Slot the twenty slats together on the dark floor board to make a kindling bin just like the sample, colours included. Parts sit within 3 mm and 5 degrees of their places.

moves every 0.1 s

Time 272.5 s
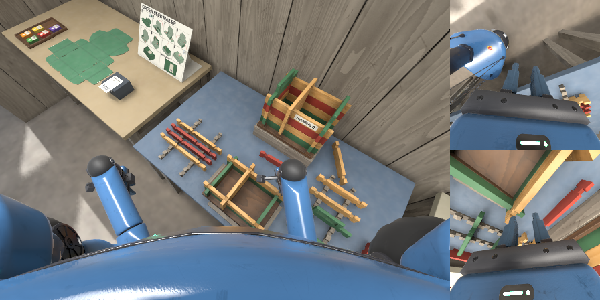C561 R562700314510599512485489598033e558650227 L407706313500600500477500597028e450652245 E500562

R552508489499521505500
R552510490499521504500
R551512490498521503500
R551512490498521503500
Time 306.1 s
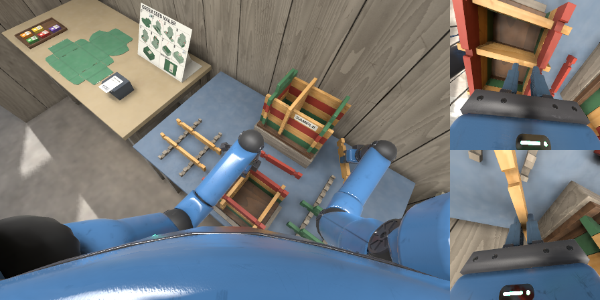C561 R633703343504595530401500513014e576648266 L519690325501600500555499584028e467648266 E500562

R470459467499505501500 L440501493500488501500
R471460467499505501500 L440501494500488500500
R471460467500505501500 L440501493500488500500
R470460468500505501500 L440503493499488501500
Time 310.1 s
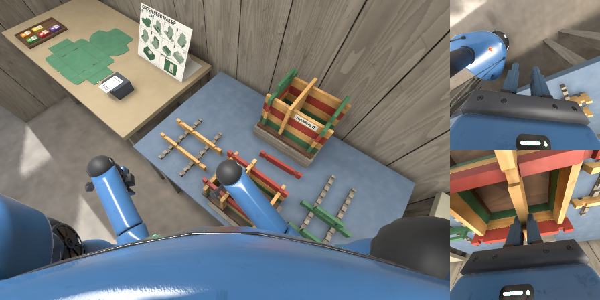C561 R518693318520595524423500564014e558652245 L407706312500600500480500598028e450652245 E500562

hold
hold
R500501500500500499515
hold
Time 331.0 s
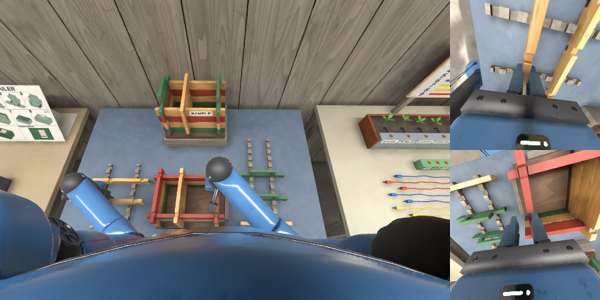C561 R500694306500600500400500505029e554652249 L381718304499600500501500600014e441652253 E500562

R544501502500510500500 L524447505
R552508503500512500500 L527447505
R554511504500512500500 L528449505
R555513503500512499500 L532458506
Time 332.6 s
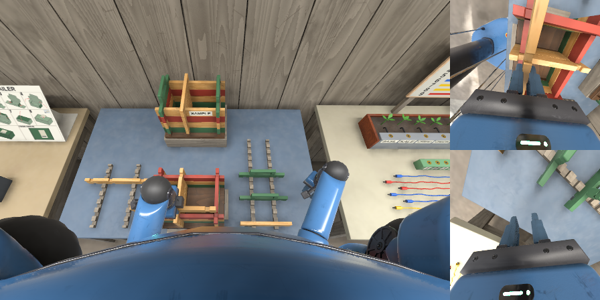C561 R594715312499600500431499572029e554652241 L460688288499600500501500600014e441646212 E500562

R527506502500506499500 L526504491
R514503502500503499500 L514506495
L504507498
R501500500 L500506499
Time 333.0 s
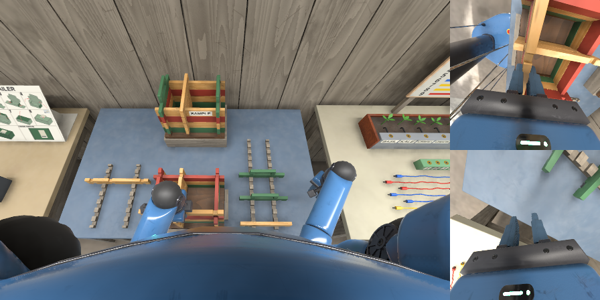C562 R599716312499600500434500575029e556652245 L466690286500600500501500600014e435645213 E500562

L500503500
hold
hold
L500504500
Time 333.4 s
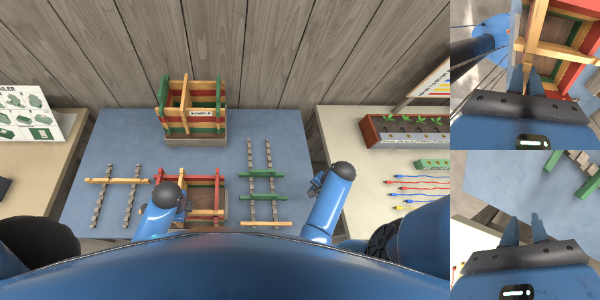C561 R599716312500600500434500575029e556652245 L466691286500600500501500600014e435645213 E500562

L500508500499500500500
L500509499
L500509500
L500510500
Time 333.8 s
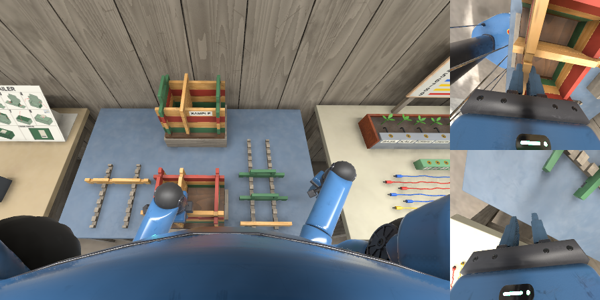C561 R600716312500600500434500575029e556652245 L466696286500600499501501600014e436645213 E500562

L500510499
L500508500
L500506500
L501503500
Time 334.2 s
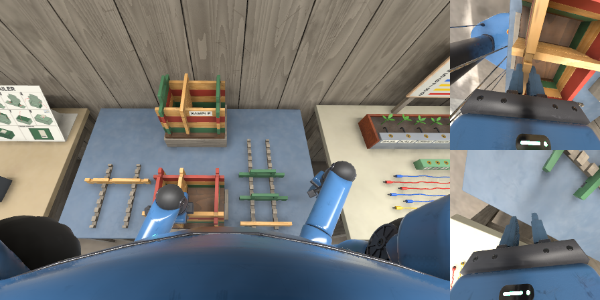C561 R599716312500600500434500575029e556652245 L466699286500600499501501600014e435645213 E500562

hold
L500501500
hold
L500500500
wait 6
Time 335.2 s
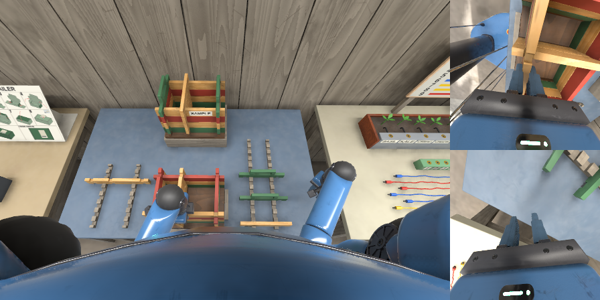C561 R599716312500600500434500575029e556652245 L466699286500600499501501600014e435645213 E500562

hold
L500500500500500500514
hold
L500501500
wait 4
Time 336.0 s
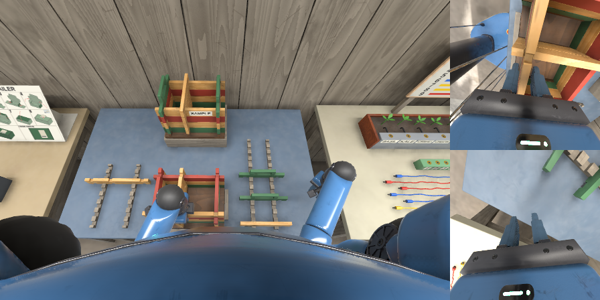C561 R599716312500600500434500575029e556652245 L466699286500600499501501600028e435645213 E500562

hold
L499489500
L497479501
L488478506
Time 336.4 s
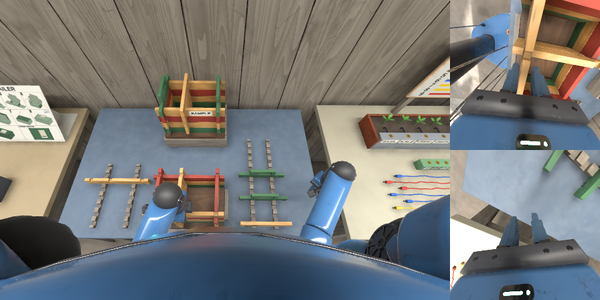C561 R600716312500600500434500575029e556652245 L464693287500600500501500600028e436645213 E500562

L478481512500500500505
L465490518
L455499523
L449506526
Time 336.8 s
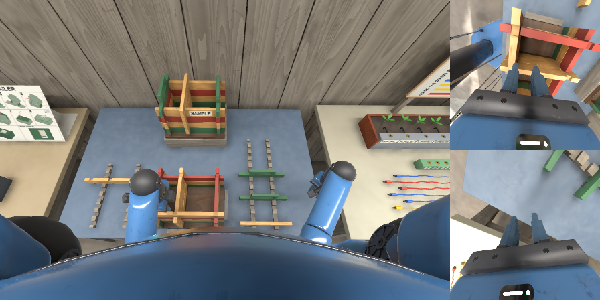C561 R599716312500600500434500575029e556652245 L448690295501600500501500600029e448647216 E500562

L446512528
L445517528
L445520528
L446523527
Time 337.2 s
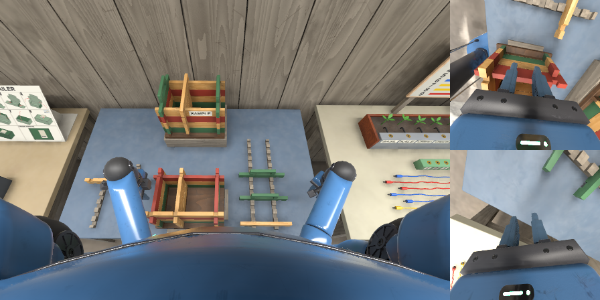C561 R599716312500600500434500575029e556652245 L424698307501600499501501600033e454651232 E500562

L448526526
L449528526
L449528526
L449527527
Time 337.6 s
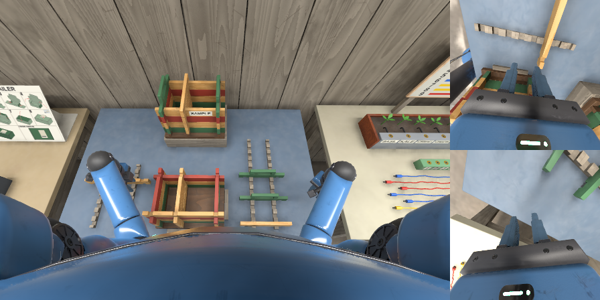C561 R599716312500600500434500575029e556652245 L401710319501600499501501600033e446652250 E500562

L449527527
L451527525
L455526523
L465521518
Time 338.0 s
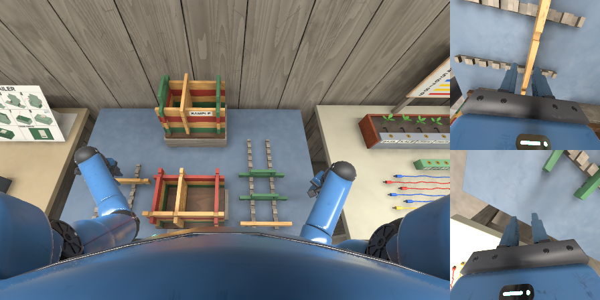C561 R600716312500600500434500575029e557652245 L381722329501600499501501600033e432648267 E500562

L477515512
L488509507
L495504503
L499501501
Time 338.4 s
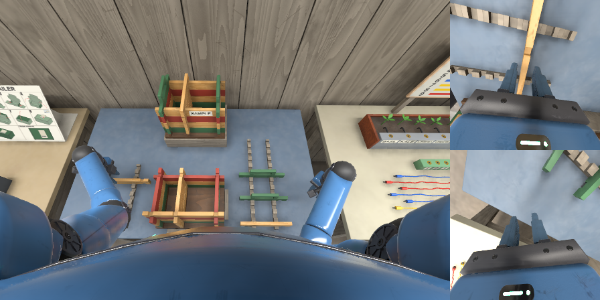C561 R600716312500600500434500575029e556652245 L376726332500600499501501600033e426645274 E500562

hold
hold
L501506500501500500500
L502512500
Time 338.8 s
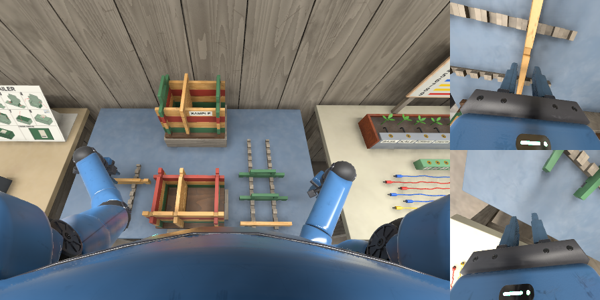C561 R600716312500600500434500575029e556652245 L376727332500600500501500600033e426645274 E500562

L501517499
L500519500
L500516500
L500510500
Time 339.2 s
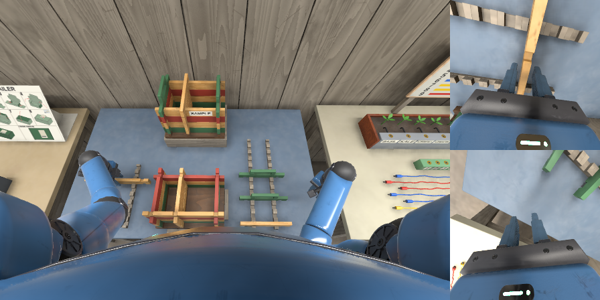C561 R600716312500600500434500575029e556652245 L376735332500600500501500600033e424644276 E500562

L500505500
hold
hold
L500499500500500500467
hold
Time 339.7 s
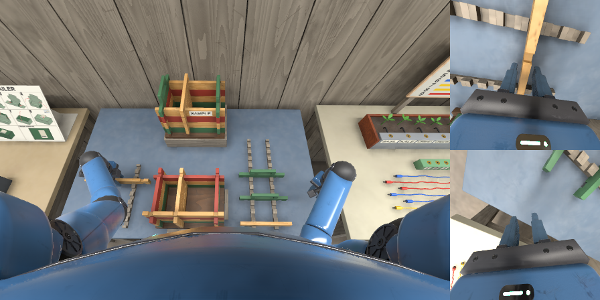C561 R599716312500600500434500575029e556652245 L376735332500600500501500600032e423643277 E500562

L500500500
hold
hold
hold
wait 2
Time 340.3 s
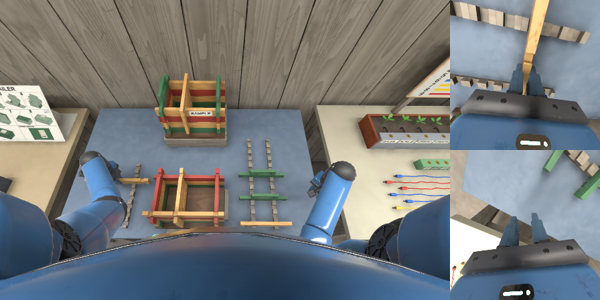C561 R599716312500600500434500575029e556652245 L376735332500600500501500600014e423643277 E500562

L500492500
L500483500
L500479500
L501480500
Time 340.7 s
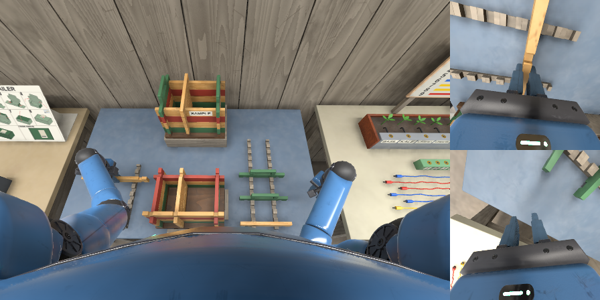C561 R600716312500600500434500575029e556652245 L376728332500600500501500600014e425645274 E500562

L501488499
hold
L499499500
hold
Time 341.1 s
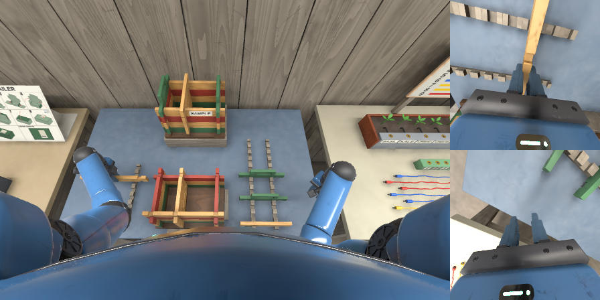C561 R600716312500600500434500575029e556652245 L376726332500600500501500600014e426645273 E500562

hold
hold
B496501500
B486505500
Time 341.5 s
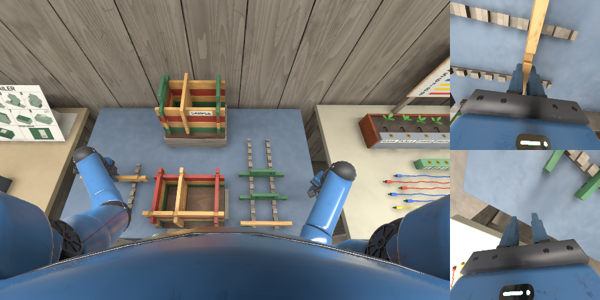C562 R599716311500600499434500575029e556652244 L376727331500600500501500600014e426645273 E500562

B473510500
R498497496 L499498496501500500500 B461513500
B455515500
L499498495 B454516500
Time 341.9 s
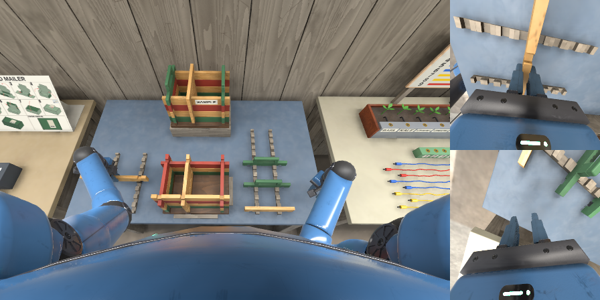C561 R599716312500600500434500575029e558652248 L377726332500600500501500600014e427645276 E500562

B459514500
B470510500
B484505500
hold
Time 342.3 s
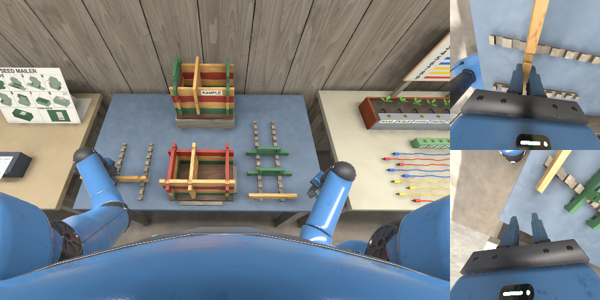C561 R600716313500600500434500575029e557653247 L377726333500600501501499600014e427645275 E500562

hold
hold
hold
hold
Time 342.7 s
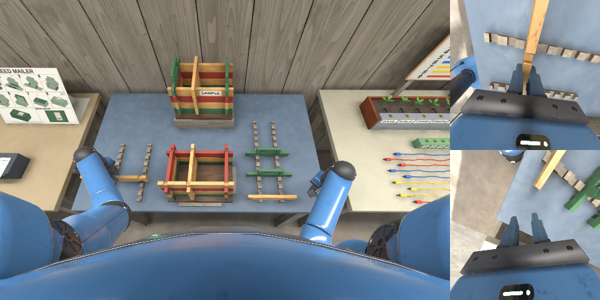C562 R599716311500600500434500575029e556652244 L376727331500600500501500600014e426645272 E500562

hold
hold
hold
hold
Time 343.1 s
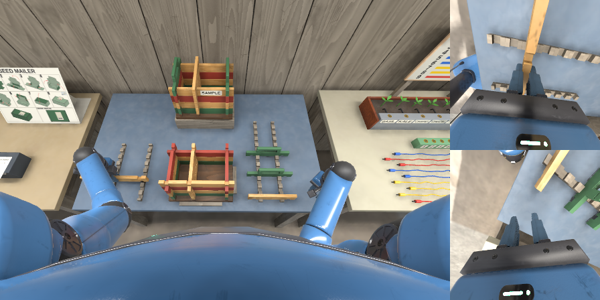C561 R599716312500600500434500575029e556652245 L376726332500600501501499600014e426645273 E500562

hold
R493501499500503500500 L503489500
R483502499500507500500 L507478500
R471504499500513500500 L519468503
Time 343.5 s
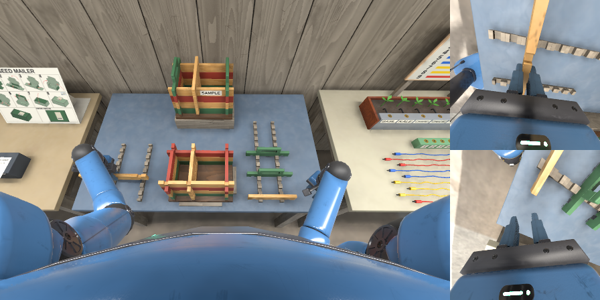C561 R594717312500600500440500580029e556652243 L379720332500600501501499600014e428646272 E500562

R461507500500518500504 L531460507
R456508501500520500500 L539456510
R455508501501521500500 L543456511
R453509501501522501500 L545458511
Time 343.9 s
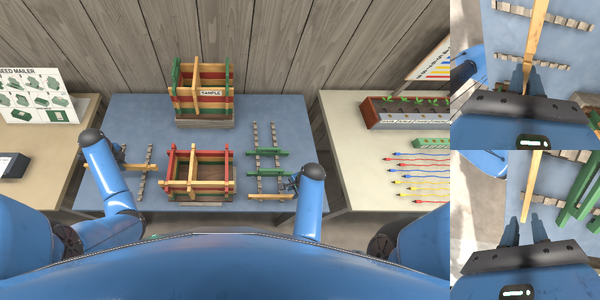C561 R575720312501600500467500595032e554652236 L396701337499600501501499600014e436649267 E500562

R453509500500522501500 L546461511
R456509499500520501500 L551472512
R461508500501517501500 L556484513
R472507501500512501500 L559492514
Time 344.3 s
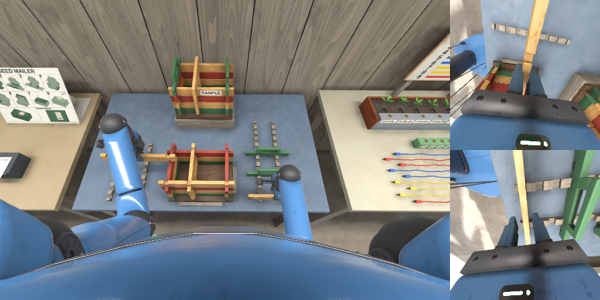C561 R557724312500600500495500600033e557652234 L420690342499600501501499600014e442650267 E500562

R483506501500508501500 L561496515
R491504501 L562498516
R496502500500502501500 L561498516
L561497515
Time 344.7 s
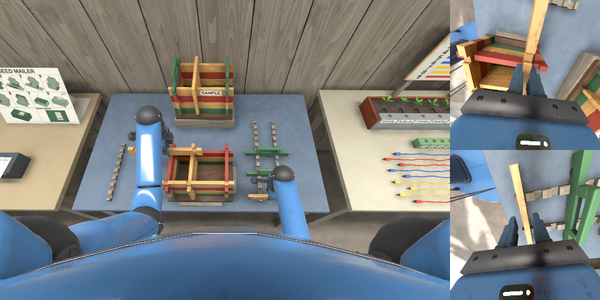C561 R553726312500600500501500600033e558652234 L446689349499600500501500600014e448649270 E500562

R500500500500500500500 L561497515
L559498515
L556499514
L543501511
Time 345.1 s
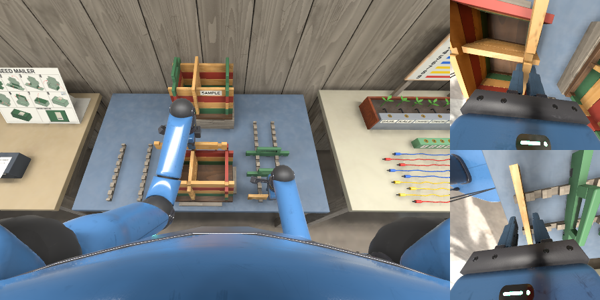C561 R553726313500600500501500600033e558652234 L471688355499600500501500600014e455647277 E500562

L528503507
L514505503
L504506501
L500505500
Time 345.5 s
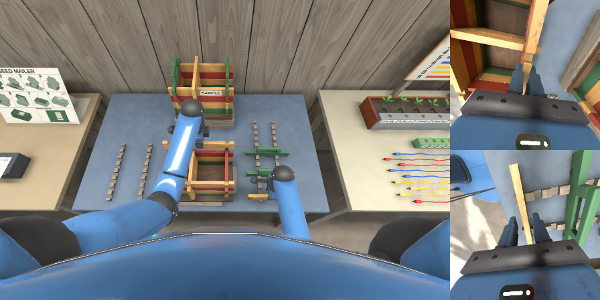C561 R553726313500600500501500600033e558652234 L476691356500600500501500600014e457646279 E500562

L500503500
L500501500499500500500
hold
hold
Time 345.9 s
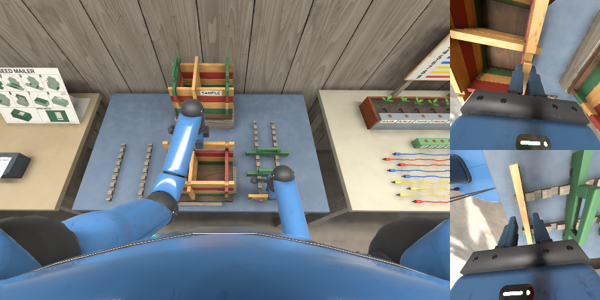C561 R553726312500600500501500600033e558652234 L476691356500600499501501600014e457645280 E500562

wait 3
L500499499
R500499499
L500500499
hold
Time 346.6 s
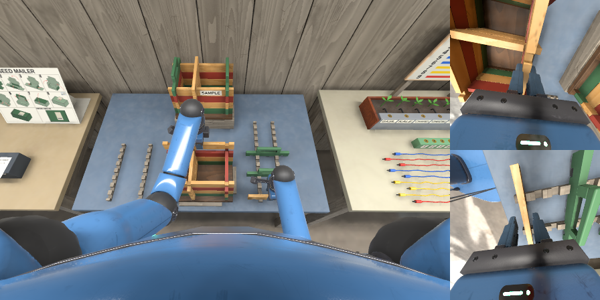C561 R553726312500600500501500600033e558652234 L476691356500600500501500600014e457646280 E500562

hold
hold
R499505500 L499502499
R499511500501500500500 L499505499501500500500
R500516499 L500508499
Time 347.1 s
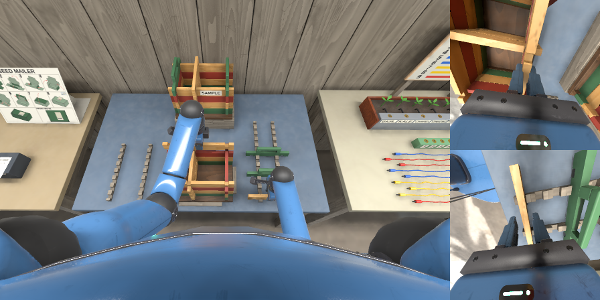C561 R553728312500600500501500600033e558652234 L476692356500600500501500600014e457646279 E500562

R500519499 L500509499
R500515500 L500510500
R500510500 L500510500
L500509500
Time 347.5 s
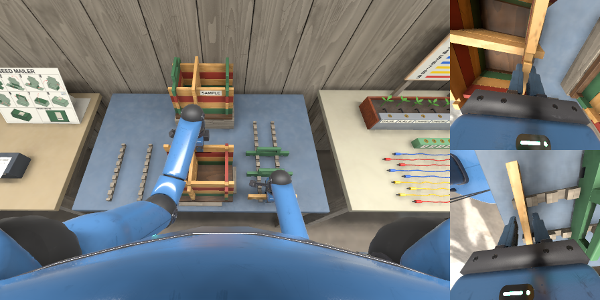C561 R553735312500600500501500600033e558652236 L476697355500600500501500600014e457646278 E500562

R500501500 L500506500
hold
L500500499
hold
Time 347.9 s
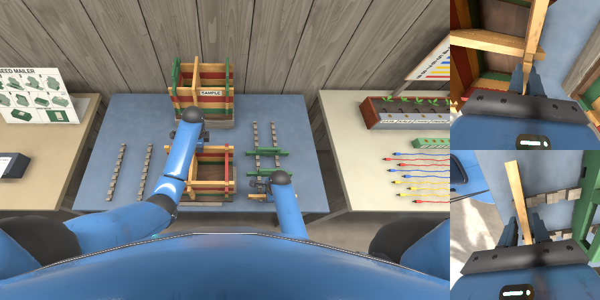C561 R553735312500600500501500600033e558652236 L476699356500600500501500600014e457646278 E500562

L500500500
R500499500500500500467 L500500500500500500515
hold
hold
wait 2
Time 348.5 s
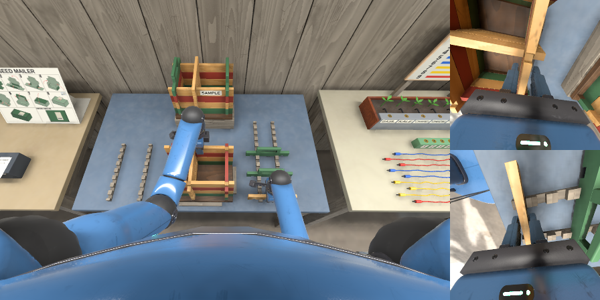C561 R553735312500600500501500600015e558652236 L476699356500600501501499600029e457646278 E500562

hold
hold
hold
R499491500 L499490499
R497479500500499500500 L497481498
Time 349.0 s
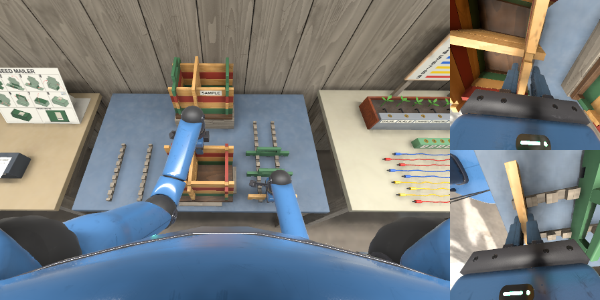C561 R553734312500600500501500600013e558652235 L476697355500600501501499600029e457646278 E500562

R492465501500495500500 L491479494500499500500
R486454503500492500500 L482481488499498500500
R480449504499490500500 L468490480499497500500
R478448505499489500500 L458500474500495500500
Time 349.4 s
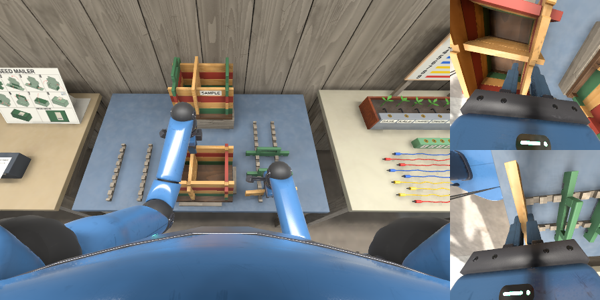C561 R547715313500600501490499600013e558652234 L468690350500600500498500600029e454648273 E500562

R477447506500488500500 L452506470500494500500
R476448505500487500500 L451509469500494500500
R474453506502486501500 L451512469500495501500
R470461508504485502500 L452514470499495501500
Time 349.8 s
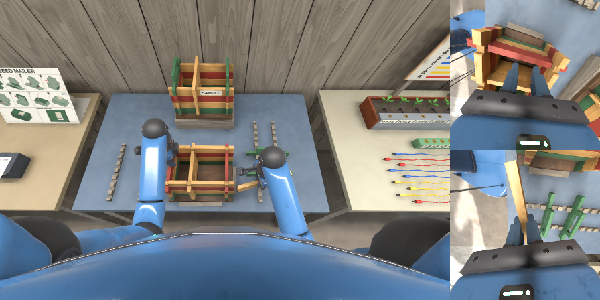C561 R537693316500600502471498596013e559652240 L446694337501600501489499599029e449652258 E500562

R463473510504481501500 L453518471499494500500
R457485510502478500500 L454524472500495501500
R455493510501476500500 L455528473500495501500
R454496511501476500500 L456529474500495501500
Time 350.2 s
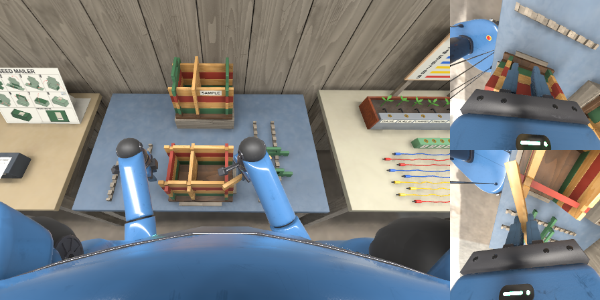C561 R518685320498600506442494581013e555652250 L426703324501600500481500598029e448652248 E500562

R453497511500476500500 L457528474500495501500
R453497510500475500500 L461526475500496501500
R454497509500475500500 L470520481500497501500
R454498509499476499500 L480513488499498501500
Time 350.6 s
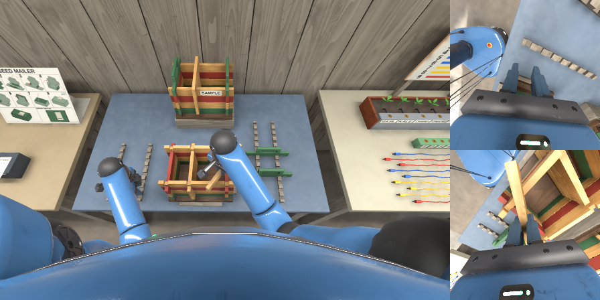C561 R498683325497600505416495553013e545650261 L410714314501600500475500597029e450652245 E500562

R455498510498476498500 L490507494
R455497510498476498500 L497502499500499501500
R456497510498477498500
R459498509498478499500
